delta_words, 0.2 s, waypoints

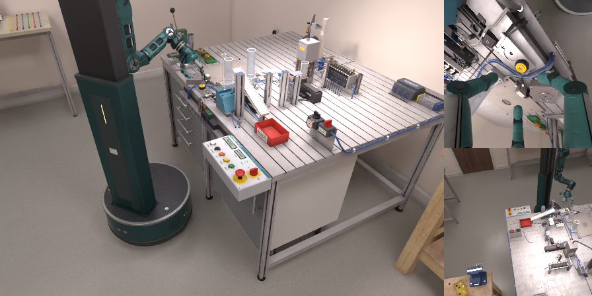R -142 766 1680, 37 90 22, -69 11 71, 79, tips 0 -48 152, 41 24 152, -41 24 152. Base. Camera 887, 0 61 79, 100 1 0

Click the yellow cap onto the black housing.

R left 2 up 4 near 1 tipaway 2 cw 2 tipright 2 close 1t500499500i501500500m500501500 B500500501
